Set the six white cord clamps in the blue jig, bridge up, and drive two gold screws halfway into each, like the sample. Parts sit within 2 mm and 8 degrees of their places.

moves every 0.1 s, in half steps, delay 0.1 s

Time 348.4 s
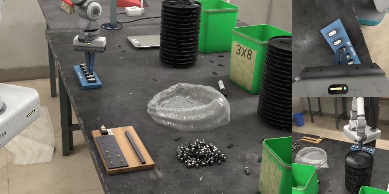C524 R453644630500600500405500530004e405520586

R500504500500616500500
R500504500500614500500
R500504500500614500500
R499504502500616500500
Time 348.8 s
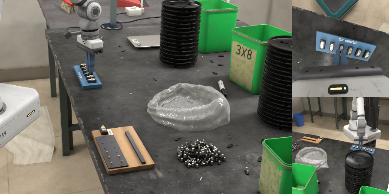C524 R453644630500600500457500590004e405520586

R499504502500616500500
R500504500500616500500
R500504500500616500500
R500504500500616500500
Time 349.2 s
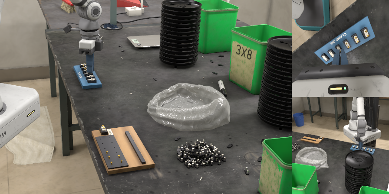C524 R453644630500600500539500592004e405520586

R500504500500616500500
R500504500498616499500
R500504500498616499500
R499504502501616498500
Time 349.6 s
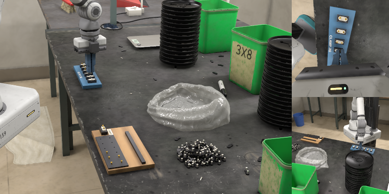C524 R453644630500600499594500533004e405520586

R499504502501616498500
R500504500500616500500
R500504500500608500500
R500504500500570500500
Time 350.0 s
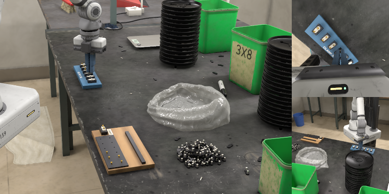C524 R453644630500600500589500454004e405520586

hold
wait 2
R499502502
R499500502500502500510
R499500502500502500506
